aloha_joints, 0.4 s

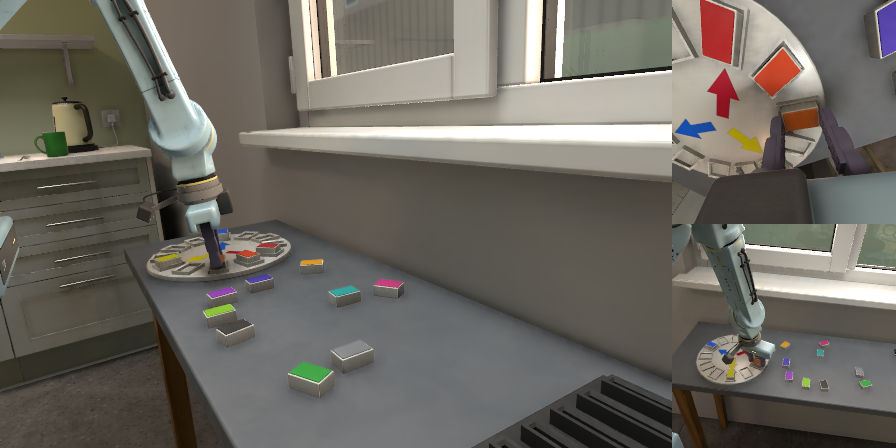R joints 28 44 2 119 -6 13 -8, 481 -200 36, 12 -3 -99, -31 -95 0, 35. Torso joints 515. Camera 299 -921 245, 48 84 -24, 86 -51 -7
[0.484, 0.762, 0.044, 2.069, -0.103, 0.222, -0.148, 0.49, 0.515]

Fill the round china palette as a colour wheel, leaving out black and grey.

[0.475, 0.769, 0.035, 2.065, -0.103, 0.222, -0.144, 0.44, 0.515]
